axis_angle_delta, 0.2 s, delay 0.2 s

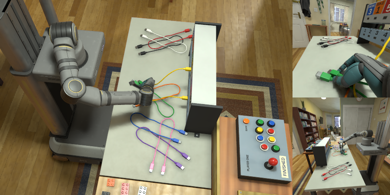R 384 -2 15, -49 40 -77, 64 77 0, 6, tips 14 22 104, 14 46 105, 6 37 60. Base. Camera 496 -831 1262, -6 51 -86, 99 12 0

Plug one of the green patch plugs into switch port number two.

position: 0.0 0.0 2.7; rotation: -0.12 -0.96 -0.25 0.1; gripper: 0.0; thumb: 0.0 1.2 -0.3; index: 0.2 -1.1 -0.4; middle: 0.0 0.0 -0.4
base: 0.0 0.0 0.0
